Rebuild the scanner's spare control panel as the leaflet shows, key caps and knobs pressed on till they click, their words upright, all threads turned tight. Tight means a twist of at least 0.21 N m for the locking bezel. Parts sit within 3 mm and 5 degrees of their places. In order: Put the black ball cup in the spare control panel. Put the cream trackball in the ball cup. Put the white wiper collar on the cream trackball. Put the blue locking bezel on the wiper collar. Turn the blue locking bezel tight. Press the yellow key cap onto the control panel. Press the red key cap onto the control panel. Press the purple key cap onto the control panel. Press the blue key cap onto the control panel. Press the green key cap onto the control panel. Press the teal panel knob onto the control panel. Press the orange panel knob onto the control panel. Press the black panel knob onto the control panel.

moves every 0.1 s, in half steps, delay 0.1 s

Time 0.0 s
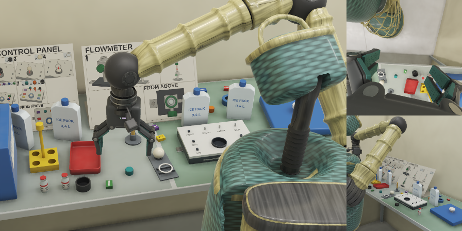C535 R481706509500600500400500498112e589619553

hold
E490500
E464500
E431500
E406500
E398500
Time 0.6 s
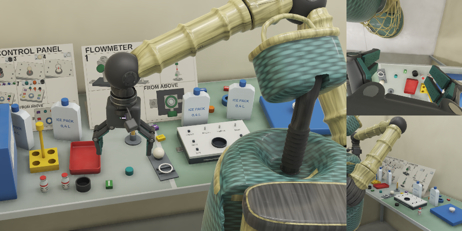C535 R481706509500600500400500498112e589619553

E412500
E442500
hold
hold
hold
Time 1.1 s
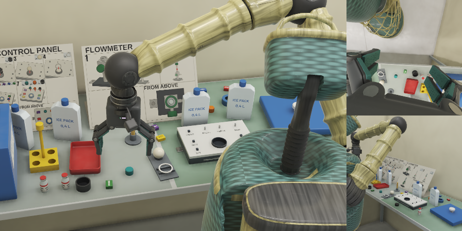C535 R481706509500600500400500498112e589619553

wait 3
B500500501
B500500510
B500500526
R498500498 B500500544
B500500556
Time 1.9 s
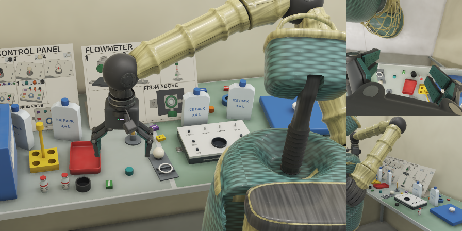C535 R478706505500600500400500493112e582619553

R498500498 B500500562
B500500561
B500500552
B500500538
B500500520
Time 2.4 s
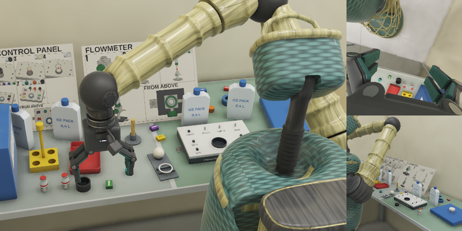C535 R469706483500600500404500473112e561619553

hold
R502500502
R502500502
hold
hold
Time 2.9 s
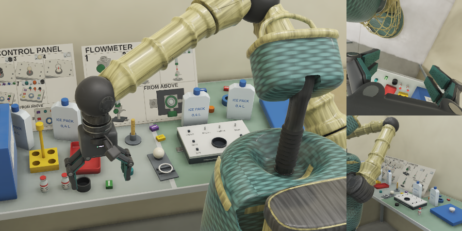C535 R468706481500600500404500471112e560619553

R494514519500514500500
R485530542500532500494
R478546567500550500500
R472558584500560500481e504496499
R468568593500564500500
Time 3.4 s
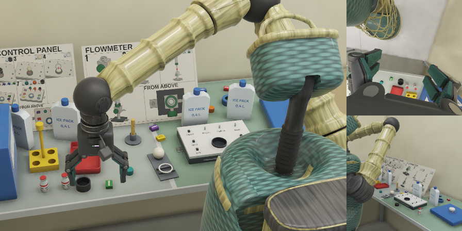C535 R465714492500600500400500498103e561619553

R467572599500562500483
R466574603502558502500e488514508
R466572603502556502484e483516505
R467572599502554500500e478522508
R465574599502554500494e477548534
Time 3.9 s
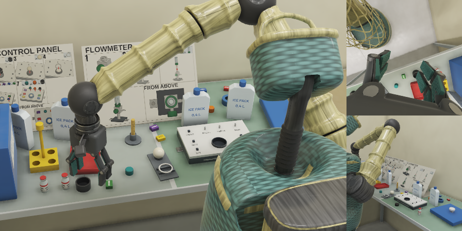C535 R456733519500600499414501551065e557624556

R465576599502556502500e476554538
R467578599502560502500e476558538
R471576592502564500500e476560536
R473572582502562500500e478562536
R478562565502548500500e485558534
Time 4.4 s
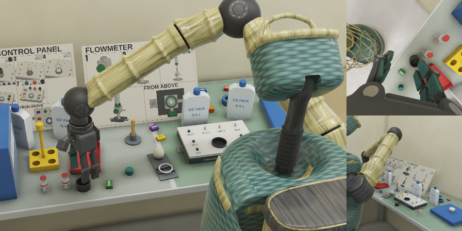C535 R448754544501600499454501589062e550641567

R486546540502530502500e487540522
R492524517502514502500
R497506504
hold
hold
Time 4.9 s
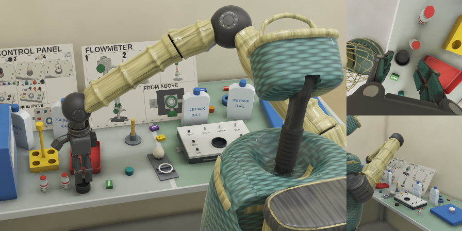C535 R445762552500600500472500596062e549646570

hold
R500500492500516500500e498500498
R499502484500534500500e499508504
R499502473500550500500e495502497
R501502467500558500500e493502496
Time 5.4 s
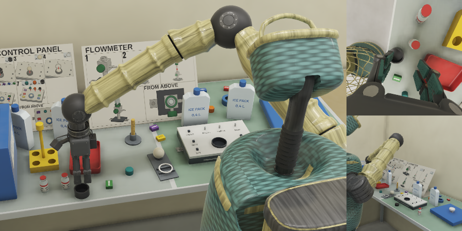C535 R445763550500600500489500599062e548647570

R500502469500552500500e493498492
R500502480500540500500e492492488
R500500492500522500500
hold
hold
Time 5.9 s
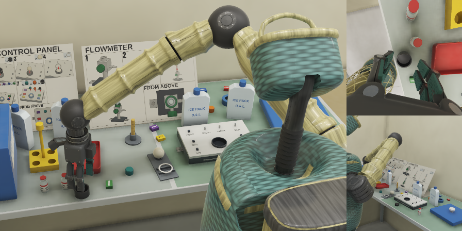C535 R445763544500600500524500597062e547646568

hold
R500510498e498514508
R502522498e498528518
R502532500e497538524
R500532502e496530518
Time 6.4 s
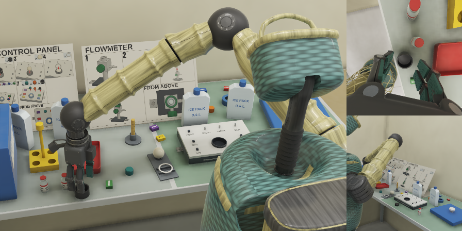C535 R445766544500600500524500597062e547651571

R500524500e494518507
R500516498
hold
hold
R500500500500500500474
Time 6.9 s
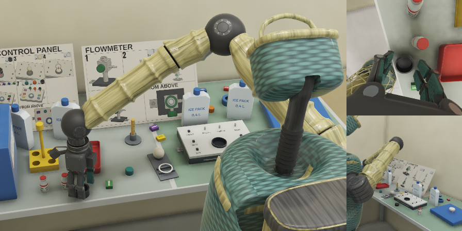C535 R445771544500600500524500597062e546653572

R500500500
hold
hold
hold
hold
R504480503
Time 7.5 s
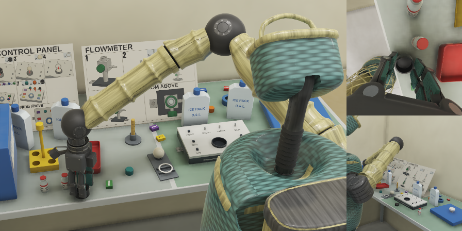C535 R445771544500600500524500597044e546653572

R513462507500502500500
R541454521500508500500
R570458535500512500500
R592462550500514500500
R605468555498516498500e598452529
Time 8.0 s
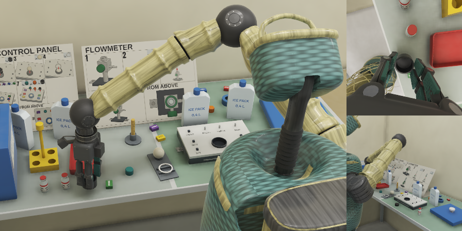C535 R456762550499600500530500595044e560644576

R610474558498516498500
R612478558500514498500
R614482561500514498500
R614484561500514498500
R612486560498514498500e609474517
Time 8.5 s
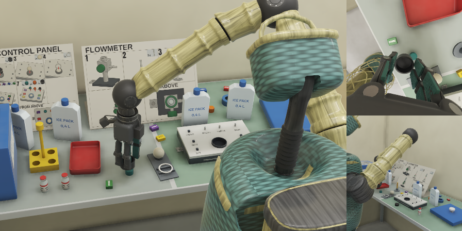C535 R485756565499600500543500590044e590634583

R614488559498514498500
R614490559500514498500
R616492561500514498500
R614492561500514498500
R614494563500514498500
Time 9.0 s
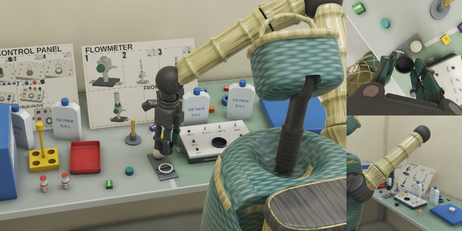C535 R516753581499600500554500584044e621630586

R614496561500514498500
R614498559500514498500
R610502558500516498500
R600506552500516498500
R575510542500514498500
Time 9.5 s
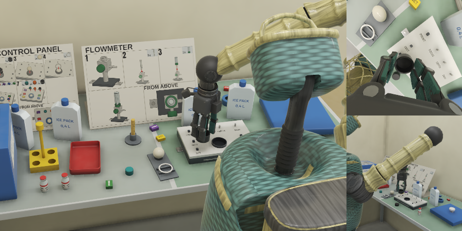C535 R546752597499600500565501576044e650632584

R551512529500510498500
R526510514
R507504504
hold
hold
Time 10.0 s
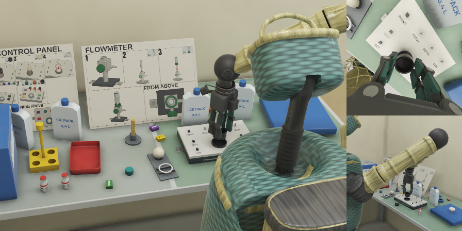C535 R555754602500600500569500572044e656634583

hold
R500512500
R502524498
R500530498
R500526500
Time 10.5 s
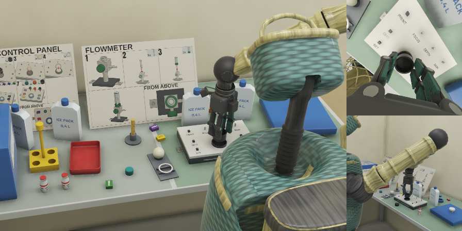C535 R555758602500600500569500572044e655635585

R500522500
R502520500
R500518500
R500516500
R500510498
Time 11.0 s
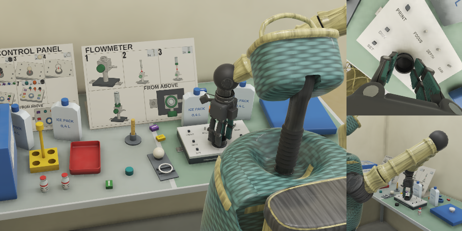C535 R555764602500600500569500572044e653637587

hold
R500500500
hold
R500500500500500500511
hold
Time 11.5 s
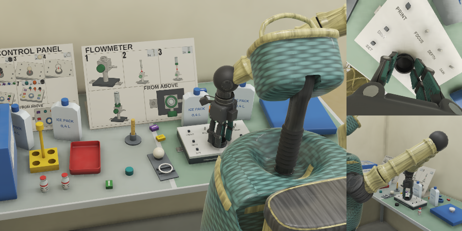C535 R555764602500600500569500572045e653637587

hold
R498500500
R498496500
R496478499
R486458497
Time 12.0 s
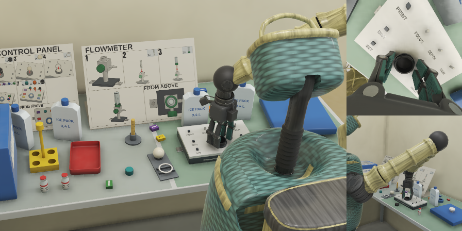C535 R555764602500600500569500572055e653637586

R457450489
R424456480
R397470474
R385482472500500500497e391482506
R379494471
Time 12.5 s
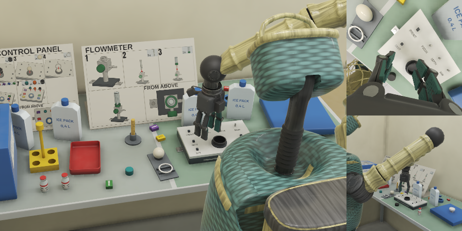C535 R538753597501600500569500572055e636631586

R378502468
R385512472
R395518474
R423522480
R448524487
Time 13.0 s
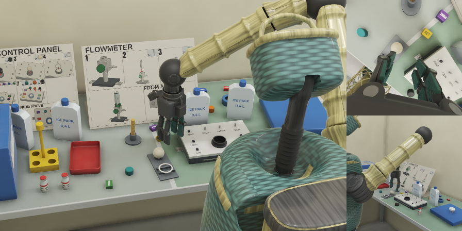C535 R508755590501600500569499572052e608633587

R475516495
hold
R500500500
hold
R500504500
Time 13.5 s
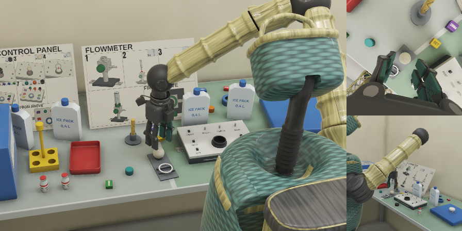C535 R503758589500600500569500572052e604635588

R502516502
R503532505
R501542504
R500542502
R500532500
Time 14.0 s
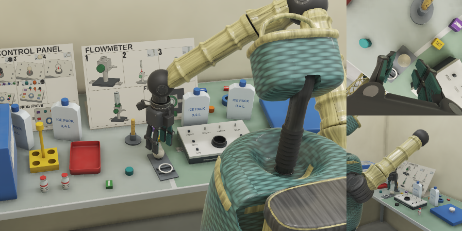C535 R503765590500600500569500572052e601638590

R500522500
R500510500
R500502500
hold
R500500500500500500479
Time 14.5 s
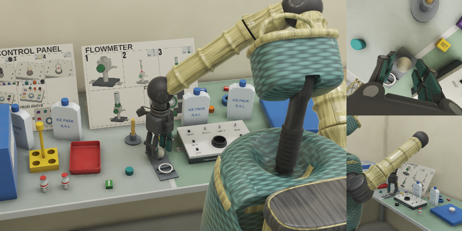C535 R504769590500600500569500572052e600640591

R500500500
hold
hold
hold
R500500500500500500494
hold
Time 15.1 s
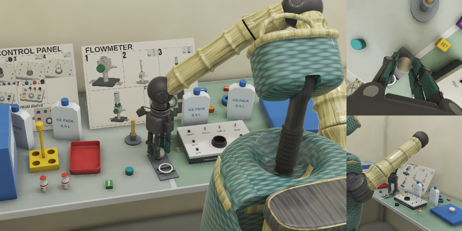C535 R504769590500600500569500572036e600640591

hold
R504478501
R512454502
R541440509e556466485
R574444516e585464485
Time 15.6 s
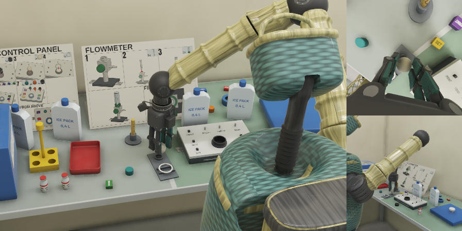C535 R507762591500600500569500572036e607635589

R599452523
R611464525
R617474527
R619482527
R617492527
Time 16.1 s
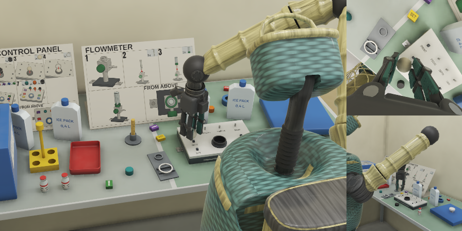C535 R536752597499600500569501572036e639631585

R609502527
R579510521
R553516511
R525514505
hold
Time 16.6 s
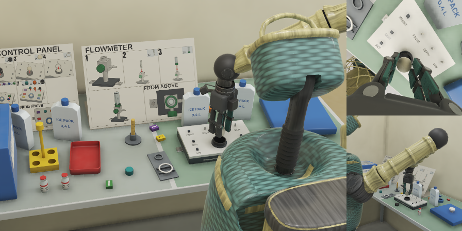C535 R555755602500600500569500572036e656634583

hold
hold
hold
R500512500
R498524500
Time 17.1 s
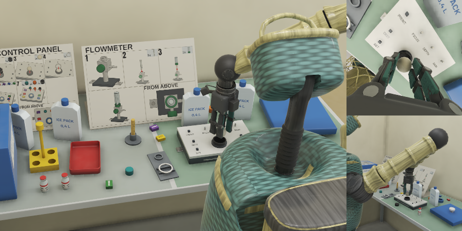C535 R556756602500600500569500572036e656634583

R498530500
R498530500
R498522500
R498514500
R502506500
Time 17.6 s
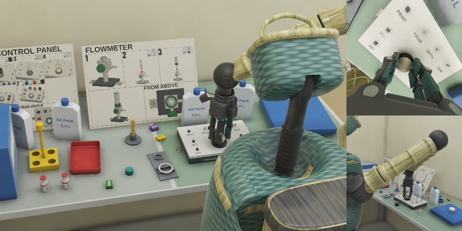C535 R555762602500600500569500572036e653636586

hold
hold
hold
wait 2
R498500500
hold
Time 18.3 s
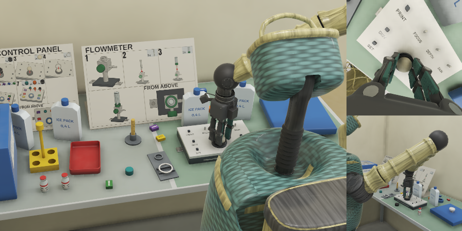C535 R555763602500600500569500572036e653636586

R498500498
hold
hold
hold
R498500500500500500511
hold
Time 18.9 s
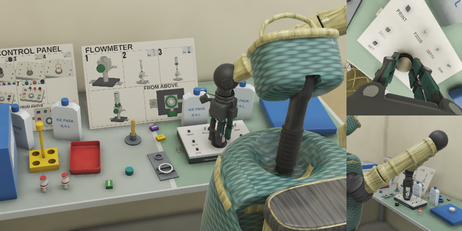C535 R555763602500600500569500572036e653636586

hold
hold
R500488500
R500466500
R493452494500494500500
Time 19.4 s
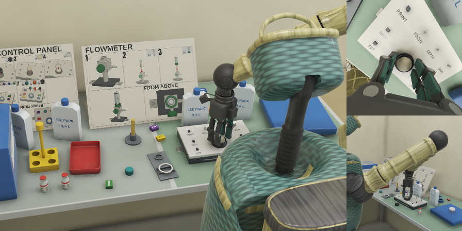C535 R555761602500600500569500572047e654635585

R479450485500482500500
R455464472500464498504
R427482456500446498500
R410500442500438500508
R404512439500438500500
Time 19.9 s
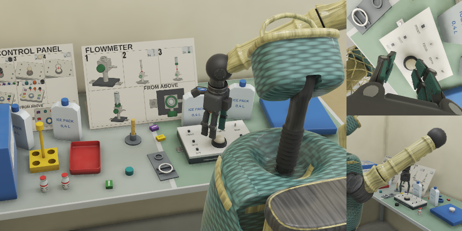C535 R543752594501600500544499590054e645634586

R404524439500440500504
R402532441498440502500
R406536441498440502500
R415538445500438502500
R431538457500446502500
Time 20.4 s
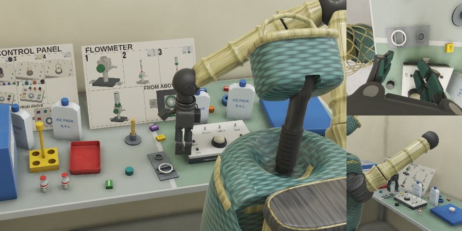C535 R518759578501600500488500599061e618641594

R451536471500462502500
R473528484500480502500
R489512494500492502500
hold
hold
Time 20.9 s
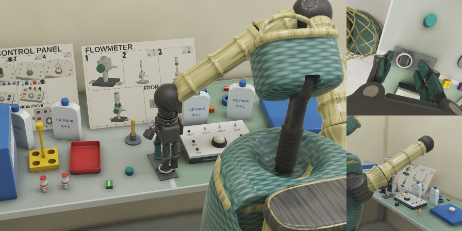C535 R509765573500600500464500593061e610646596

hold
hold
R502504500
R502508500
R500514500
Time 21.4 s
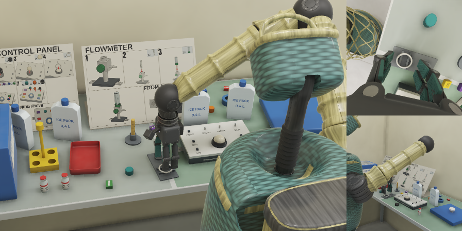C535 R510766573500600500464500593061e610647596

R500518500e488500498
R500520500e488502499
R500518500e491506502
R500516500e493508503
R500512500e492506500
